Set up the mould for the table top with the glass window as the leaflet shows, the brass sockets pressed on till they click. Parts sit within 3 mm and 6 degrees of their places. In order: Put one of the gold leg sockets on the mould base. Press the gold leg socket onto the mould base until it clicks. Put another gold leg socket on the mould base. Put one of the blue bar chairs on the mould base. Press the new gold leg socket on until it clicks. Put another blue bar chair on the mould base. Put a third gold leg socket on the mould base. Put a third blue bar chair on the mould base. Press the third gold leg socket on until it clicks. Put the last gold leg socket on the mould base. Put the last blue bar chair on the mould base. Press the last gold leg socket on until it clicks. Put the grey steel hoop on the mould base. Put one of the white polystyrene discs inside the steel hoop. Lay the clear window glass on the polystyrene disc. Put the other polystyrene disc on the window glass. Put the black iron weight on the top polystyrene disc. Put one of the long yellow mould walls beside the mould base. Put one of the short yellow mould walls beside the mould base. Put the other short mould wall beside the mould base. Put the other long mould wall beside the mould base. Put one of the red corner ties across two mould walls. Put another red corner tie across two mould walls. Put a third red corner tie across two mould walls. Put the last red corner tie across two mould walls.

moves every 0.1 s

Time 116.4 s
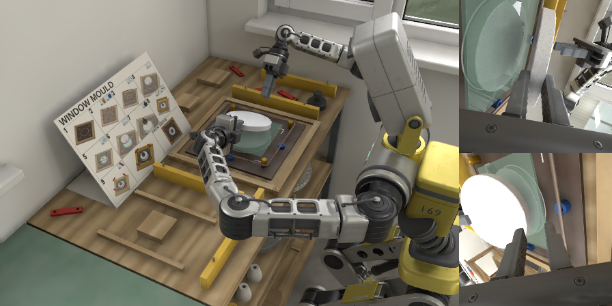C540 R526723588468572439534569564023e610702601 L505722548545534583516406530016e500699432

hold
hold
hold
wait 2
L498505499501499500500
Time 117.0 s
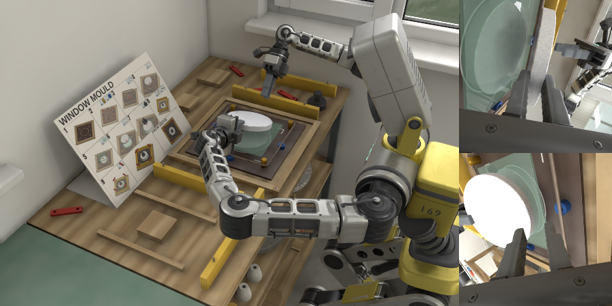C540 R526723588467572439534570564023e610701601 L505722548544534583516406530016e500700433

L498510498502499499500
L498508498
hold
hold
hold
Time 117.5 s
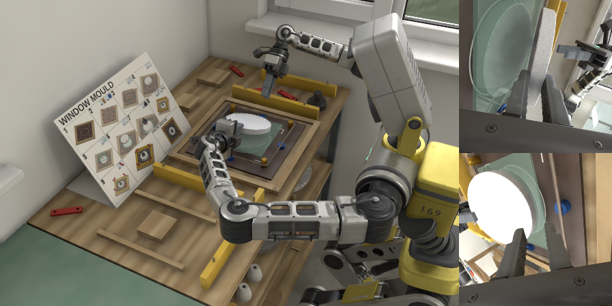C540 R526723588467572439534570564023e610701601 L504725547544532584515405529016e500702432

L500500500501500500521
hold
hold
hold
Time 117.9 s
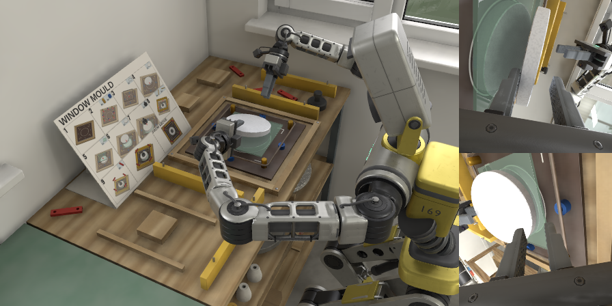C540 R526723588467572439534570564023e610701601 L504725547544531584515405528037e500703432

L500503500498500501500
L499507498494500503500
L499509497492500504500
L499509497491500504500
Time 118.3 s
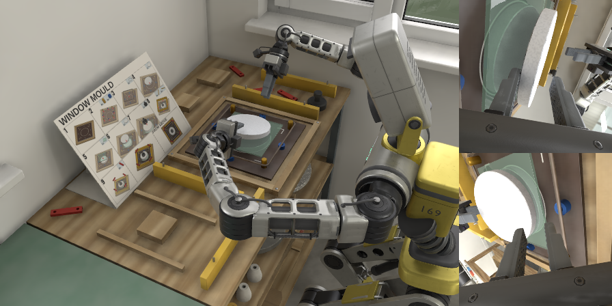C540 R526723588467572439534570564023e610701601 L504727547542540581519408535037e500700432

L499509498491500504500
L499508499491500505500
L499506498493500504500
L498503496
